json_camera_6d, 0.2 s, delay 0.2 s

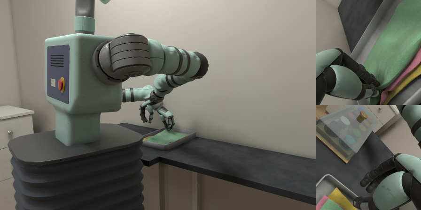R -49 73 1368, 2 98 19, -73 -11 67, 18, tips 12 24 105, 18 54 105, 3 54 105. L 54 119 1499, 16 93 34, -81 -7 58, 0, tips 11 -33 106, 18 -41 105, 3 -42 105. Base. Camera 429, -2 -98 -18
{"right": {"position": [-0.049, 0.073, 1.368], "rotation": [-0.678, 0.152, -0.719, -0.735, -0.111, 0.669], "gripper": 0.018, "thumb": [0.012, 0.024, 0.105], "index": [0.018, 0.054, 0.105], "middle": [0.003, 0.054, 0.105]}, "left": {"position": [0.054, 0.119, 1.499], "rotation": [-0.563, 0.363, -0.743, -0.811, -0.072, 0.580], "gripper": 0.000, "thumb": [0.011, -0.033, 0.106], "index": [0.018, -0.041, 0.105], "middle": [0.003, -0.042, 0.105]}, "base": [0.000, 0.000, 0.000]}

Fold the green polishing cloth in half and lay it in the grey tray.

{"right": {"position": [-0.049, 0.073, 1.369], "rotation": [-0.678, 0.151, -0.719, -0.735, -0.111, 0.669], "gripper": 0.018, "thumb": [0.012, 0.023, 0.105], "index": [0.018, 0.055, 0.106], "middle": [0.003, 0.054, 0.105]}, "left": {"position": [0.057, 0.106, 1.492], "rotation": [-0.563, 0.363, -0.743, -0.812, -0.072, 0.580], "gripper": 0.000, "thumb": [0.014, -0.055, 0.097], "index": [0.016, -0.028, 0.099], "middle": [0.004, -0.036, 0.102]}, "base": [0.000, 0.000, 0.000]}
